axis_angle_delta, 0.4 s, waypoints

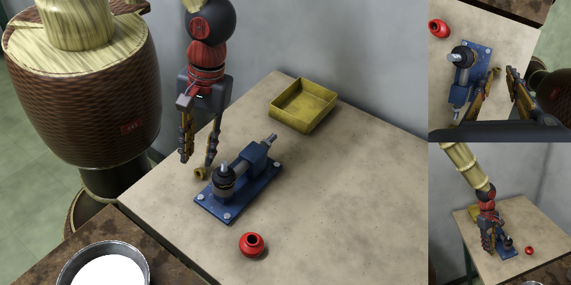R 471 5 66, 5 -16 -99, -88 -46 3, 34. Camera 886 -322 665, -51 45 -73, 66 75 0

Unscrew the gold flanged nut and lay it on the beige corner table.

position: 0.2 1.3 -1.4; rotation: -0.23 -0.18 -0.96 20.4
